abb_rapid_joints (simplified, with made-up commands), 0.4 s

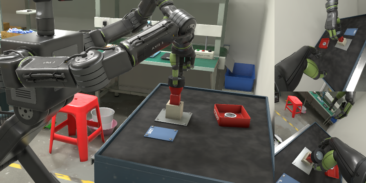R joints 98 12 -70 63 113 -86 -43, 508 32 142, 1 -1 -100, -14 99 -1, 64, tips 15 7 124, 24 86 126, 6 86 125, -10 40 66, -22 39 59. L joints 119 63 -76 107 101 -86 21, 434 244 227, 4 -1 -100, -88 47 -4, 52, tips 15 -13 124, 24 -80 125, 6 -80 125, -10 -40 66, -21 -39 59. Torso joints 376. Base. Camera 747 -983 458, -33 88 -33, 93 36 3
T_ROB_R: MoveAbsJ [98.2,12.4,-70.1,63.1,112.7,-85.9,-42.7], v10, fine, tool0;
T_ROB_R: g_MoveTo 63.8;
T_ROB_R: Set_thumb [15.2,7.3,124.5];
T_ROB_R: Set_index [23.8,85.8,125.7];
T_ROB_R: Set_middle [5.9,86.3,125.4];
T_ROB_R: Set_ring [-9.8,40.1,65.8];
T_ROB_R: Set_little [-21.6,38.7,59.2];
T_ROB_L: MoveAbsJ [118.5,62.8,-76.4,106.7,101.1,-85.9,21.2], v10, fine, tool0;
T_ROB_L: g_MoveTo 52.5;
T_ROB_L: Set_thumb [15.0,-12.9,124.3];
T_ROB_L: Set_index [24.0,-80.4,125.3];
T_ROB_L: Set_middle [6.1,-80.3,125.3];
T_ROB_L: Set_ring [-9.9,-40.2,65.8];
T_ROB_L: Set_little [-21.5,-38.7,59.4];
Set_torso [376.4];
Set_base [0.0,0.0,0.0];

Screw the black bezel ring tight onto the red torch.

T_ROB_R: MoveAbsJ [98.3,12.8,-70.3,64.4,111.9,-84.9,-40.8], v20, fine, tool0;
T_ROB_R: g_MoveTo 51.6;
T_ROB_R: Set_thumb [15.2,14.7,123.6];
T_ROB_R: Set_index [23.8,76.9,124.8];
T_ROB_R: Set_middle [5.9,78.0,124.6];
T_ROB_R: Set_ring [-9.8,40.1,66.8];
T_ROB_R: Set_little [-21.4,38.7,59.2];
T_ROB_L: MoveAbsJ [118.5,62.8,-76.4,106.7,101.2,-85.9,21.2], v10, fine, tool0;
T_ROB_L: Set_thumb [14.3,-12.7,124.3];
T_ROB_L: Set_index [24.0,-80.8,125.1];
T_ROB_L: Set_middle [6.1,-80.1,125.2];
T_ROB_L: Set_ring [-10.0,-40.2,65.7];
T_ROB_L: Set_little [-20.7,-38.9,58.6];
